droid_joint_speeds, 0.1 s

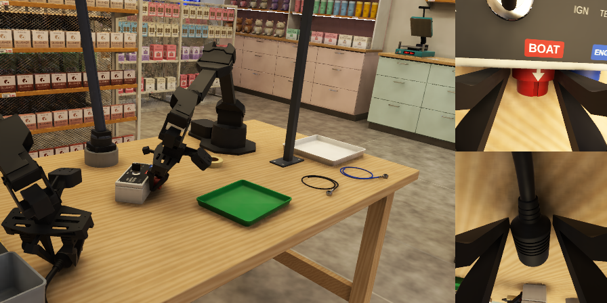R joints 13 28 93 23 64 -128, 470 -300 19, -14 34 -93, -78 -62 -11, 43. L joints 57 39 72 19 76 95, 277 20 26, -31 -9 -95, -67 73 15, 41. Camera 1154 -553 477, -69 65 -32, 66 75 8

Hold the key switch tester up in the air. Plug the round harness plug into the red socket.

[0.00, 0.01, 0.00, 0.02, 0.00, -0.05, 0.53, -0.01, 0.00, 0.05, 0.03, -0.07, -0.01, 0.40]
